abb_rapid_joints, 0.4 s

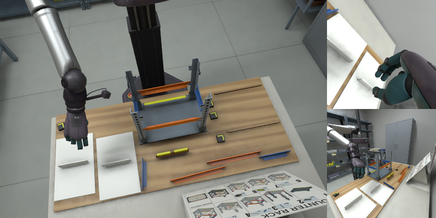R joints 79 96 61 89 41 -33 -141, 546 -320 165, 2 -29 -96, 100 -1 2, 18, tips 15 30 125, 24 63 125, 7 64 125, -10 40 66, -21 39 59. Torso joints 973. Base. Camera 929 -40 992, -47 4 -88, 19 98 -5
MoveAbsJ [78.6,95.7,61.4,88.7,41.4,-32.9,-141.0], vmax, fine, tool0;
g_MoveTo 18.4;
Set_thumb [14.7,30.0,124.6];
Set_index [23.7,63.2,125.3];
Set_middle [6.5,63.7,125.5];
Set_ring [-10.1,40.0,65.9];
Set_little [-21.5,38.7,59.4];
Set_torso [973.3];
Set_base [0.0,0.0,0.0];

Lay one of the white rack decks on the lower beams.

MoveAbsJ [68.7,100.1,53.2,64.7,49.5,-18.9,-147.9], vmax, fine, tool0;
g_MoveTo 18.3;
Set_thumb [14.8,30.5,124.6];
Set_index [23.7,62.7,125.3];
Set_middle [6.5,63.7,125.4];
Set_ring [-10.2,39.9,65.9];
Set_little [-21.2,38.7,59.4];
Set_torso [971.9];
